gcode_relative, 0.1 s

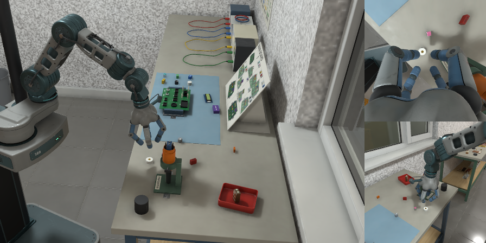R 500 243 107, 15 5 -99, 56 -83 4, 43, tips 0 -31 157, 31 0 157, 0 31 157, -31 0 157. Camera 1153 -872 1059, -35 76 -56, 90 44 4

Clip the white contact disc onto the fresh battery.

G91 G1 X-0.1 Y0.0 Z-13.8 A-1.1 B2.2 C3.2 S43.1
